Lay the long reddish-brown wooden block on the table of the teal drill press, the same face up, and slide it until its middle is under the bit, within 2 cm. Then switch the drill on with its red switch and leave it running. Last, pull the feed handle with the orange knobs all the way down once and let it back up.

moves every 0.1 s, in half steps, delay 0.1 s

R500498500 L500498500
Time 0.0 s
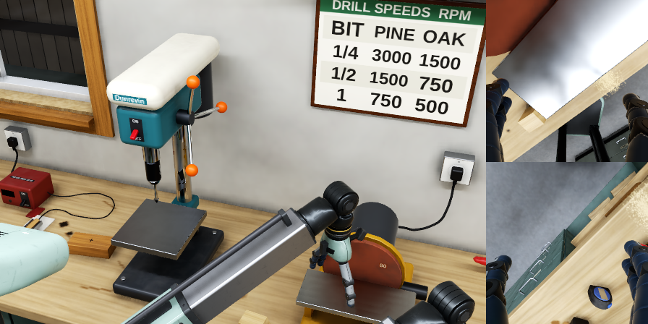C531 R588742428500600500456500590126t500425646i512574647m488574647e567691418 L551739505500600500543500410126t500575645i512426647m488426647e530689495

R500492500 L499492499
R500478500e500480500 L499478499e500480500
R499460499e500462500 L499460499e500462500
R497444500e500446500 L500444500e500446500
R497438500e500440500 L500438500e500440500
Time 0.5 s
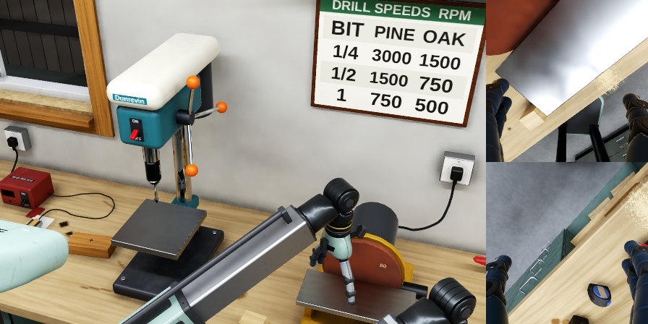C531 R588739428500600500456500590126t500425646i512574647m488574647e567688418 L551736505500600500543500410126t500575645i512426647m488426647e530685495

R500440500e500442500 L500440500e500442500
R500448500e500450500 L500450500e500450500
R500466500e500468500 L499466499e500466500
hold
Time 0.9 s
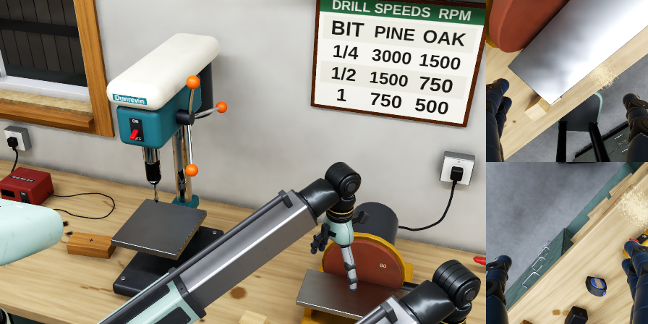C531 R588729428500600500456500590126t500425646i512574647m488574647e567678418 L551726505500600500543500410126t500575645i512426647m488426647e530675495

hold
L499498501
hold
hold
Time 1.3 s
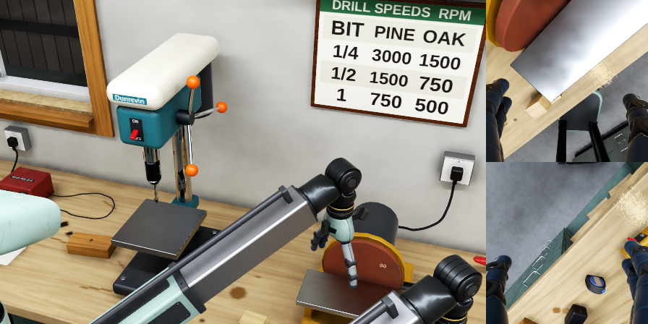C531 R588727428500600500456500590126t500425646i512574647m488574647e567676418 L551725505500600500543500410126t500575645i512426647m488426647e530674495

R499498499 L497498500t500499500i500501500m500501500
L481500504501502499500t500488500i500512500m500512500
L459504511504504499500i500512500m500512500
L427508522507506499500t500489500i500511500m500511500
L400512531510508499500t500493500i500509500m500509500
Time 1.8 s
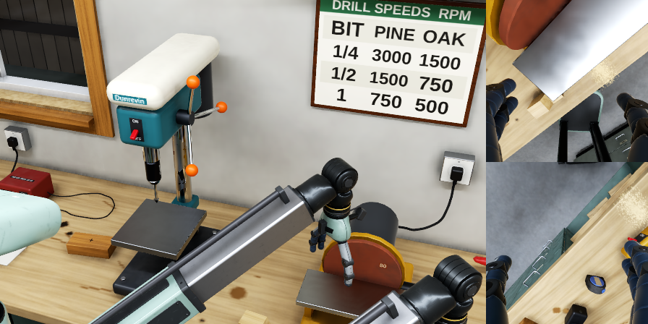C531 R588727428500600500456500590126t500425646i512574647m488574647e567676418 L548725506501600501543501410112t500566646i512436647m488436647e527674495

L381514537511510498500t500494500i500504500m500504500
L373516540511512498500t500495500i500504500m500504500
L368516541513512499500t500502500
L368514541511512500500t500492501i500511500m500511500
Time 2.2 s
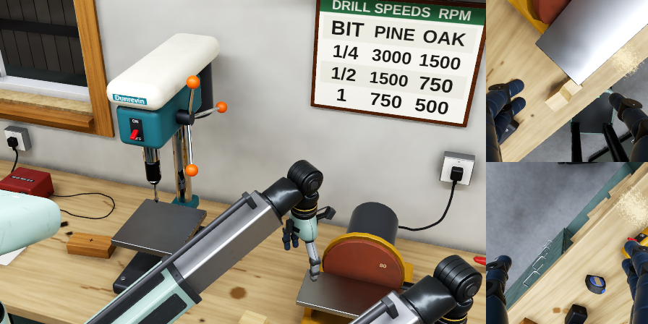C531 R588727428500600500456500590126t500425646i512574647m488574647e567676418 L529728512503600507537506407097t500557646i512443647m488443647e508677496

L367512540511512500500t500499500i500502500m500502500
L369510538510512502500t500487500i500510500m500510500
L367510537508510503500t500502499i500496500m500496500
L367508537508510503500
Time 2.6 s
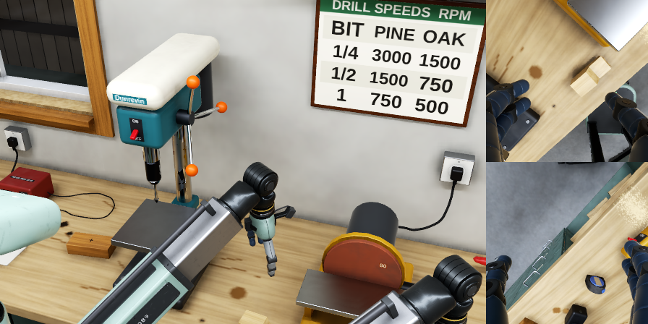C531 R588727428500600500456500590126t500425646i512574647m488574647e567676418 L506730519504599514530512405086t500553647i512449647m488449647e486681497

L367506537507510504500
L367504537507512504500
L367504537505512506500
L367504537507510507500
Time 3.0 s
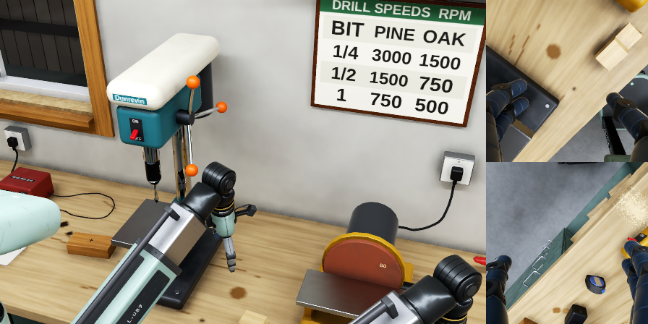C531 R587727428500600500456500590126t500425646i512574647m488574647e567676418 L483732526504598518524516404092t500556646i512446647m488446647e466684500

L367502537505510509500
L369502535504510507500
L367502537504510507500
L367502537504510507500
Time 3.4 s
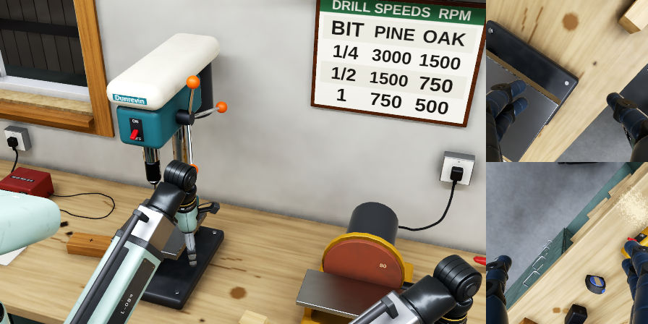C531 R587727428500600500456500590126t500425646i512574647m488574647e567676418 L460732533502598520517520403093t500556646i512446647m488446647e448686502

L367502537504510510500
L369504538504510510500
L370504542502510511500
L371506544501512510500
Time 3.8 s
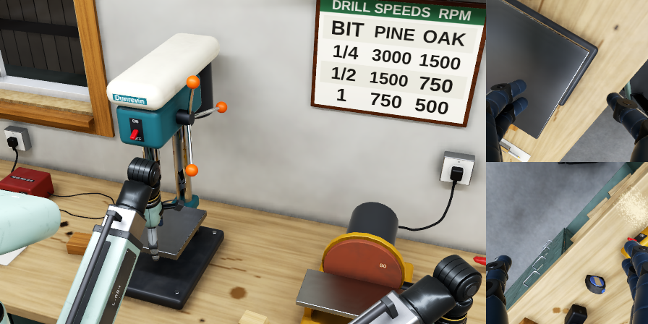C531 R587727428500600500456500590126t500425646i512574647m488574647e567676418 L436733540499597523510523403093t500556646i512446647m488446647e431687506

L374508550500512511500
L377514555498512513500
L382522564495510515500
L390528573494510517500
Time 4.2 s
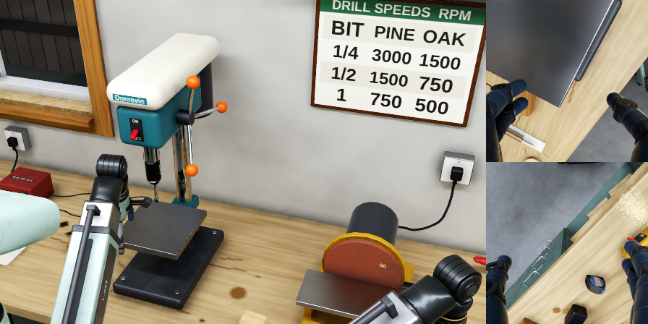C531 R587727428500600500456500590126t500425646i512574647m488574647e567676418 L414735549495597523501523403093t500556646i512446647m488446647e415688514

L404538585492510518500
L418546594491510520500
L432554602489510521500
L444558610488510522500
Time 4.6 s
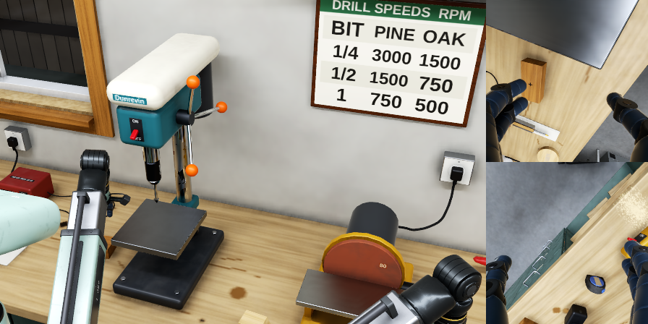C531 R587727428500600500456500590126t500425646i512574647m488574647e567676418 L396741563487597518493518402093t500556646i512446647m488446647e405692529

L454564615488510522500
L462568612488508522500
L471576607488508522500
L481578594489508521500
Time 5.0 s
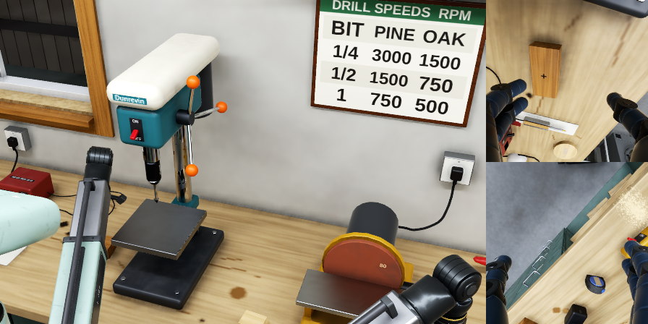C531 R587727428500600500456500590126t500425646i512574647m488574647e567676418 L386752582475596512486508401093t500556646i512446647m488446647e403701551

L494574566491506517500
L502562537
L505538511
L504516502500500503500
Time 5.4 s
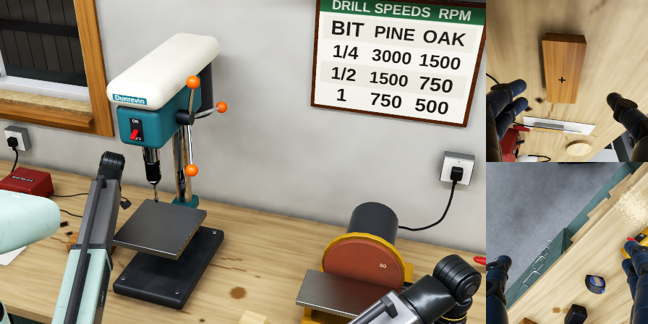C531 R587727428500600500456500590126t500425646i512574647m488574647e567676418 L383766595466594507482500402093t500556646i512446647m488446647e405712566

hold
hold
hold
hold
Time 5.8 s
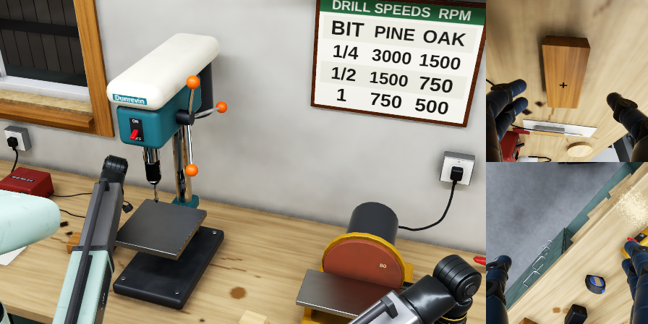C531 R587727428500600500456500590126t500425646i512574647m488574647e567676418 L384768595465593506482500402093t500556646i512446647m488446647e406714567

hold
L501496499
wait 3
L503510500t500494500i500504500m500504500
L504524502500502500500
L507544502
L507556502t500499500i500501500m500501500
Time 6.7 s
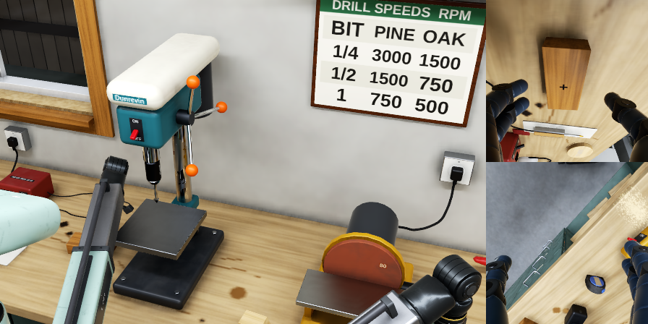C531 R587727428500600500456500590126t500425646i512574647m488574647e567676418 L384769595465593506482500402086t500552646i512448647m488448647e406716567

L508558500t500491500i500507500m500507500
L507554499t500499500i500503500m500503500
L507544499t500488500i500511500m500511500
L506536497t500504500i500498500m500498500
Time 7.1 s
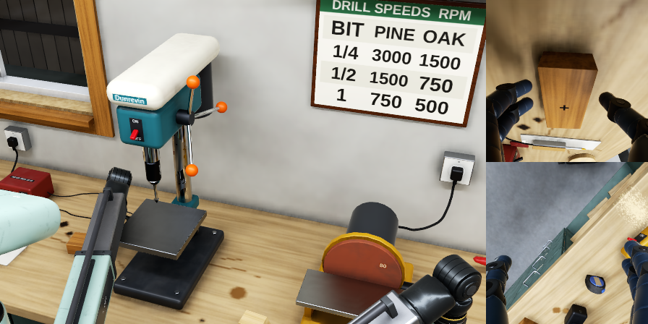C531 R587727428500600500456500590126t500425646i512574647m488574647e567676418 L385779596465593507481500402076t500546646i512453647m488453647e407724567

L504522499
hold
hold
hold
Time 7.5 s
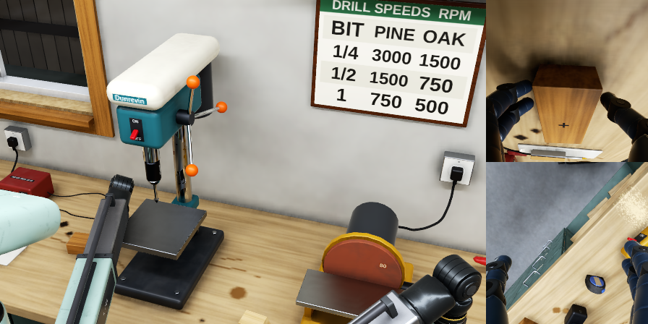C531 R587727428500600500456500590126t500425646i512574647m488574647e567676418 L386785596465593507481500402080t500549646i512452647m488452647e408729566

Lt500494500i500505500m500505500
Lt500487500i500511500m500511500
Li500511500m500511500
Li500511500m500511500
Lt500499499i500501499m500501499
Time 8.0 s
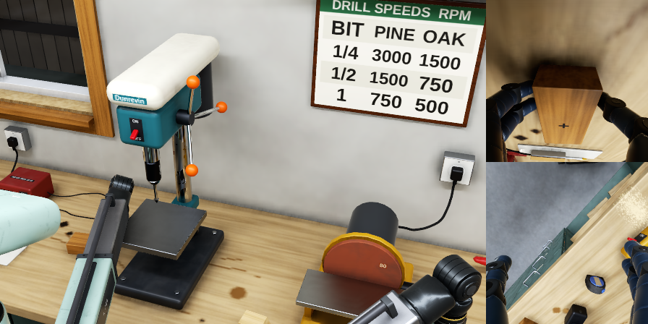C531 R587727428500600500456500590126t500425646i512574647m488574647e567676418 L386785596465593507481500402063t500540646i512459647m488459647e408729566

Lt500488498i500508499m500508499
Lt500476494i500516497m500516497
Lt500471492i500521496m500521496
hold
Lt500471492i500525495m500525495
hold
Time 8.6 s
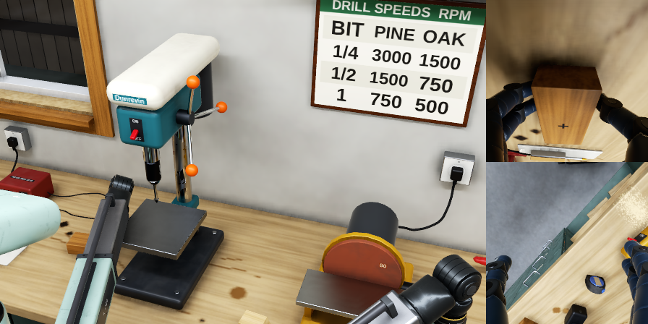C531 R587727428500600500456500590126t500425646i512574647m488574647e567676418 L386785596465593507481500402058t500537645i512461647m488461647e408729566

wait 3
L499494499
L497480500
L493458501501502499500
L485426495500508497500
L476400486502518496500
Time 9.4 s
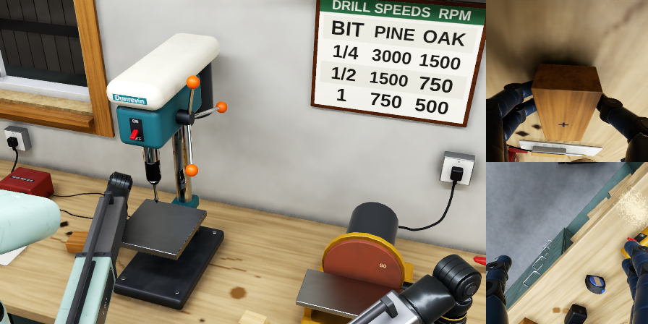C531 R587727428500600500456500590126t500425646i512574647m488574647e567676418 L385781596465594507480500402058t500537645i512461647m488461647e407726566

L478382468503528494500
L487376451503536494500
L502380435504540496500
L517386424504542496500
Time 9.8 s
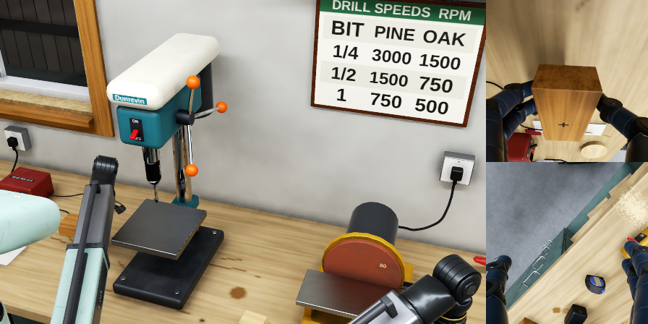C531 R587727428500600500456500590126t500425646i512574647m488574647e567676418 L382761590471595514464503407058t500537645i512461647m488461647e402711559

L530392417506544497500
L540396414504544499500
L552404413506546500500
L561414413504546502500
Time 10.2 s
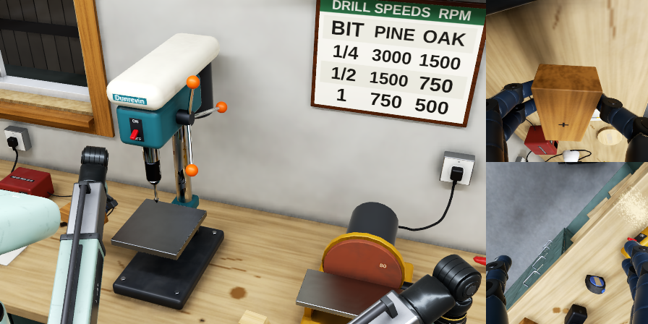C531 R587727428500600500456500590126t500425646i512574647m488574647e567676418 L387743576478594524441506420058t500537645i512461647m488461647e402696541

L576432415503544503500
L590450415500542503500
L605468419498540504500
L611480423498538504500
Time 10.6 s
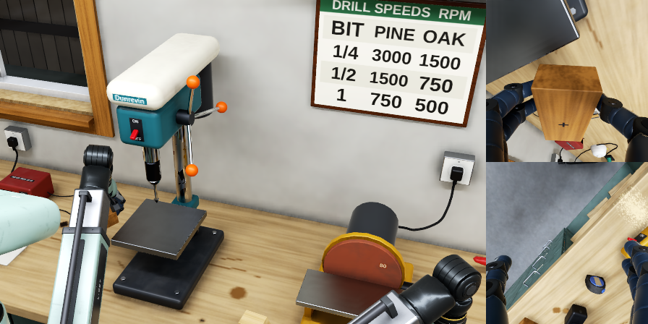C531 R587727428500600500456500590126t500425646i512574647m488574647e567676418 L401732562484594531421507439058t500537645i512461647m488461647e409687523

L616492427498536507500
L618500433498536507500
L618508439498534507500
L611512448498532504500
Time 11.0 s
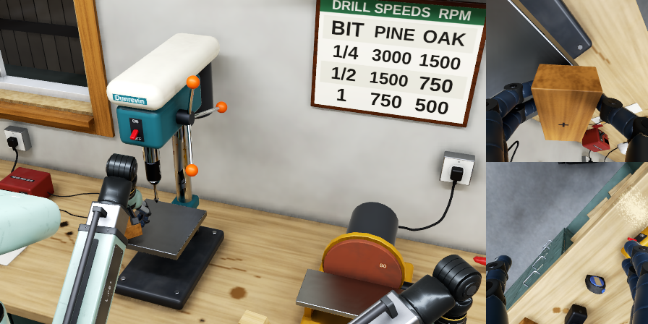C531 R587727428500600500456500590126t500425646i512574647m488574647e567676418 L421731549487593534409503458058t500537645i512461647m488461647e422687509

L589514469498528504500
L563512491499520501500
L534508501500512500500
L516502502
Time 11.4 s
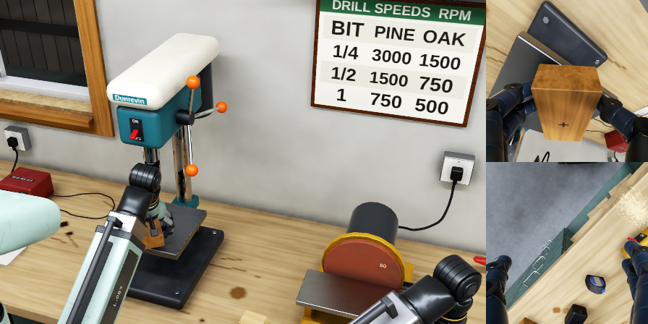C531 R587727428500600500456500590126t500425646i512574647m488574647e567676418 L435733544490593534404500472058t500537645i512461647m488461647e433689503

hold
hold
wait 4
L497498500
L497498500501500501500
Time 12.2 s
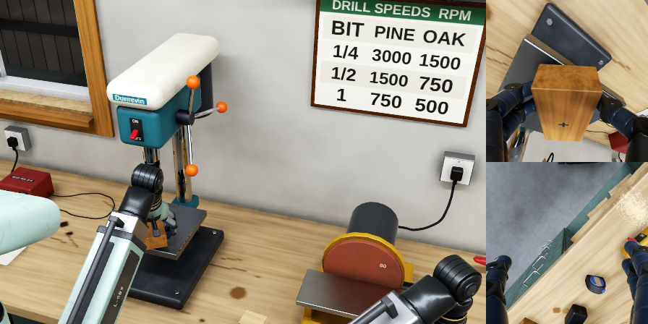C531 R587727428500600500456500590126t500425646i512574647m488574647e567676418 L436734544491593535404501474058t500537645i512461647m488461647e434690503

hold
hold
L501496499
hold
L501500501
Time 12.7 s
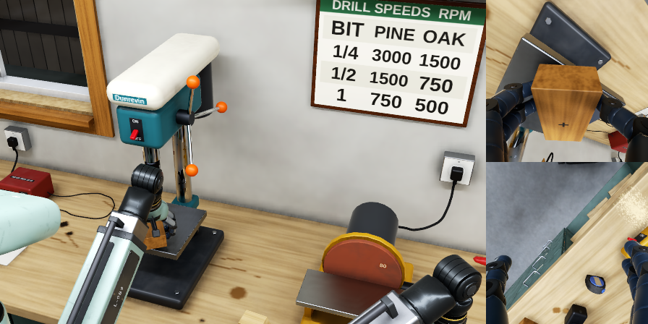C531 R587727428500600500456500590126t500425646i512574647m488574647e567676418 L436734544491593535404500474058t500537645i512461647m488461647e434690503

L501510507
L504516516
L505516523
L507510531
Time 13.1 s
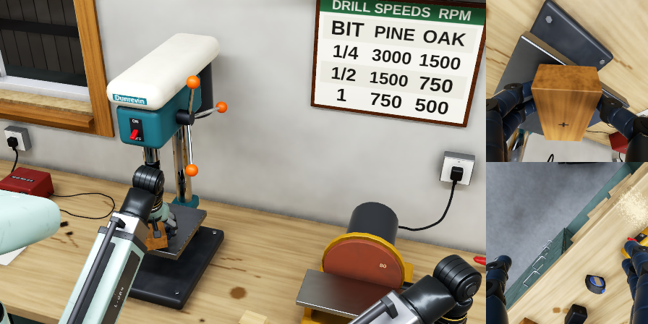C531 R587727428500600500456500590126t500425646i512574647m488574647e567676418 L436736546491593535404500474058t500537645i512461647m488461647e434691504

L510504540
L513500546
L511498544
L509498536
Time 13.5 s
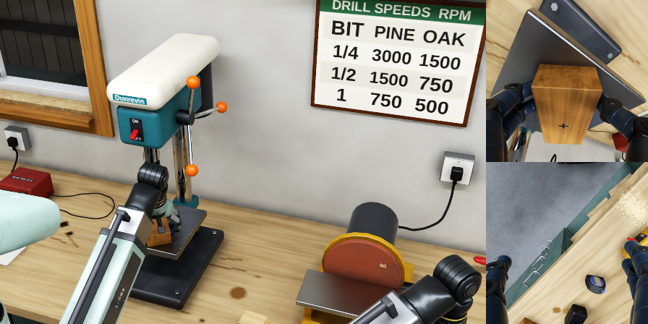C531 R587727428500600500456500590126t500425646i512574647m488574647e567676418 L438737553491593535404500474058t500537645i512461647m488461647e436692510

hold
hold
hold
hold
Lt500485497i500513498m500513498
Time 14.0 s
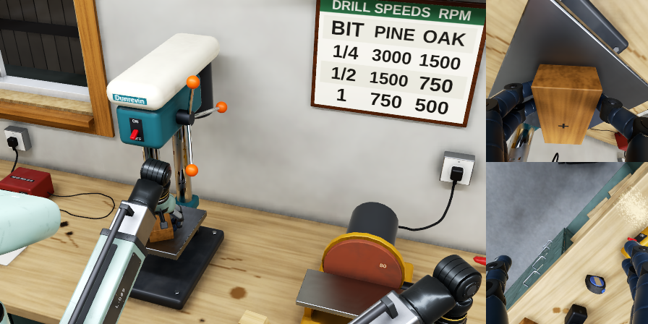C531 R587727428500600500456500590126t500425646i512574647m488574647e567676418 L439737557491593535404500474060t500538645i512461647m488461647e437692515

Lt500501500i500501500m500501500
Lt500502500i500498500m500498500
Lt500504500i500496500m500496500
Lt500510500i500490500m500490500
Lt500513500i500489500m500488500
Lt500509500i500493500m500493500
Lt500503500
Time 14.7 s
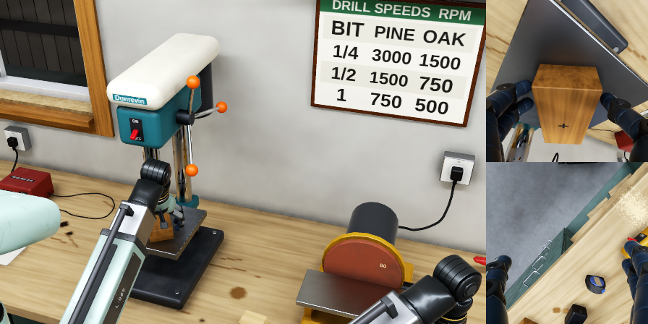C531 R587727428500600500456500590126t500425646i512574647m488574647e567676418 L439737557491593535404500474082t500550645i512451647m488450647e437692515

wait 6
L503494494
L506484483
L508468471501500504500
L510450461507502510500
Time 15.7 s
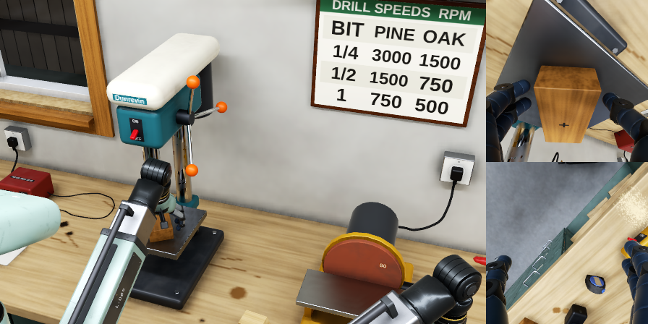C531 R587727428500600500456500590126t500425646i512574647m488574647e567676418 L440736555491593535404500474084t500551645i512450647m488449647e437691514

L508440462512506519500
L505434468518508527500
L502436479520510533500
L498436486523510536500
